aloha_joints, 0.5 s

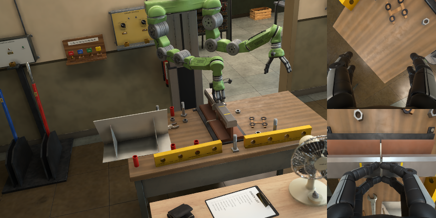R joints -30 18 57 26 43 -124 72, 547 77 165, 3 2 -100, 100 2 3, 0, tips 19 -11 142, 18 5 140, -18 6 140, -18 -7 140. L joints 42 0 75 47 67 -144 65, 481 500 270, 25 0 -97, -68 -71 -18, 126, tips 18 74 147, 18 -74 147, -18 -74 147, -18 74 147. Torso joints 772. Base. Camera 2199 -454 1099, -87 9 -48, 17 98 -12
[0.729, 0.005, 1.305, 0.826, 1.171, -2.508, 1.131, 1.00, 0.018, 0.074, 0.147, 0.018, -0.074, 0.147, -0.018, -0.074, 0.147, -0.018, 0.074, 0.147, -0.530, 0.321, 1.002, 0.446, 0.752, -2.157, 1.257, 0.00, 0.019, -0.011, 0.142, 0.018, 0.005, 0.140, -0.018, 0.006, 0.140, -0.018, -0.007, 0.140, 0.772, 0.000, 0.000, 0.000]

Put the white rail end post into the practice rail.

[0.729, 0.005, 1.305, 0.825, 1.171, -2.508, 1.131, 1.00, 0.018, 0.074, 0.147, 0.018, -0.074, 0.147, -0.018, -0.074, 0.147, -0.018, 0.074, 0.147, -0.530, 0.319, 1.003, 0.449, 0.751, -2.156, 1.257, 0.21, 0.019, -0.022, 0.147, 0.018, 0.022, 0.147, -0.018, 0.022, 0.146, -0.018, -0.022, 0.146, 0.772, 0.000, 0.000, 0.000]
